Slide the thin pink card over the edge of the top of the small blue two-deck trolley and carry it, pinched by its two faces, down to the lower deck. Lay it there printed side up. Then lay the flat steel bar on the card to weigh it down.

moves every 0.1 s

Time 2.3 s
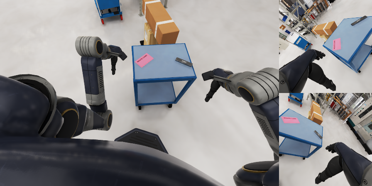C564 R574610310500600500530500596096t515488623i521606624m504606625r487607622l472604602e615597236 L471621351500600500470500404096t515512623i521394624m504394625r487393622l472396602e456628278

R499499499 L499500499
Rm500498500
Ri498500500m500481499r500489501l500498501
Ri496500500m500456485r500458494l502476507
Ri495500500m502446462r502437467l506446496 L500499499
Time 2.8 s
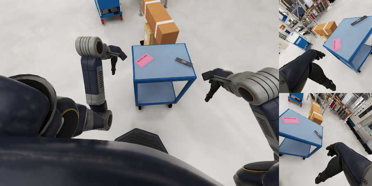C564 R574609310500600500530500596091t515488623i519605624m504582622r487588622l472596606e615597236 L471621351500600500471500404096t515512623i521394624m504394625r487393622l472396602e456628278

Rm502461457r503451448l507440468
R500500499i498500500m502484471l505464455
Rl501490466
Rm500499494l500501485
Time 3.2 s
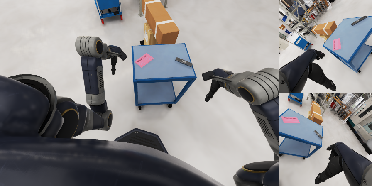C564 R574610310500600500530500596072t515488623i515605624m506544579r490539571l479538564e615597236 L471621351500600500471500404096t515512623i521394624m504394625r487393622l472396602e456628278

Rm500500495r500500498
R499502500r500501496l500501497 L499502500
R499507500r500501496e500508501 L499508500e500508500
R500514499r500500498e501516501 L499515499e500516501
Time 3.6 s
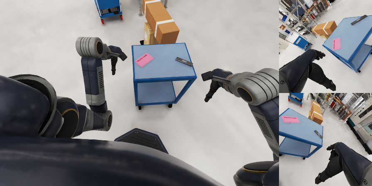C564 R574610310500600500530500596072t515488623i515606624m506544574r490540567l478539559e615597236 L471621351500600500471500404096t515512623i521394624m504394625r487393622l472396602e456627278

R500521499r500500499e500521499 L500521499e500521500
R500526499e498524496 L500525500e499522496
R499523499e499523498 L500523499e500521497
R499520499e500521500 L499520499e500520499
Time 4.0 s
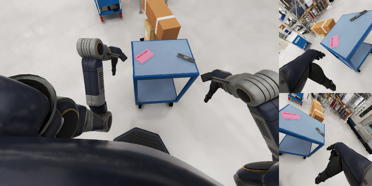C564 R574611310500600500530500596072t515488623i515606624m506544574r490540566l478539559e614597235 L471622351500600500471500404096t515512623i521394624m504394625r487393622l472396602e456627277

R499519499e500519501 L499519499e500520501
R500519499e500520501 L499520499e500520501
R500519500e500520501 L500520500e500520501
R499520500e500520501 L500519500e500520501
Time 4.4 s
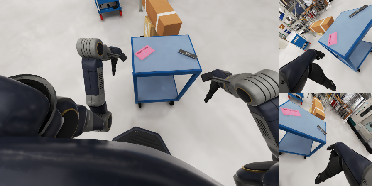C564 R574611310500600500530500596072t515488623i515606624m506544574r490540566l478539559e614597235 L471622351500600500471500404096t515512623i521394624m504394625r487393622l472396602e456627277

R499518499e501519502 L500517499e501519502
R499512499e503515505 L499512499e501518506
Re502507504 Le501510506
hold
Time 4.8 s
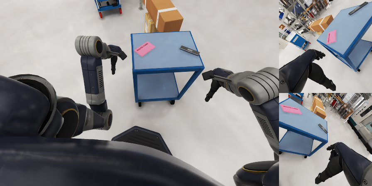C564 R574609310500600500530500596072t515488623i515606624m506544574r490540566l478539559e615597236 L471620351500600500471500404096t515512623i521394624m504394625r487393622l472396602e456628279

L500500499
hold
hold
R496501506t500504501i500496501 L502501499501503503500t500496501i500504501m500504500r500504500l500503502
